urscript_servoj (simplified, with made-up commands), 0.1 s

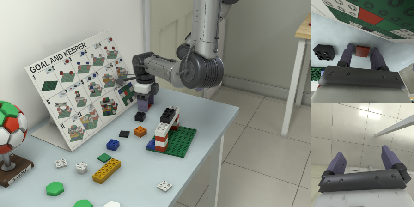R joints -48 1 3 87 25 -66 1, -101 -195 684, -37 36 -85, 37 90 22, 94. L joints 5 23 -70 100 13 -80 36, 199 65 763, 0 0 -100, -54 -84 0, 48. Torso joints 522. Base. Camera 393 1302 1492, -16 -85 -50, -98 19 -1
right: servoj([-0.8316, 0.0094, 0.0529, 1.5100, 0.4394, -1.1479, 0.0198])
right: rq_move(0)
left: servoj([0.0858, 0.4064, -1.2260, 1.7376, 0.2199, -1.3885, 0.6347])
left: rq_move(124)
set_torso([0.522])
set_base([0.000, 0.000, 0.0000])

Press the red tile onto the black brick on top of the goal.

left: rq_move(232)
set_base([0.000, 0.000, -0.0002])
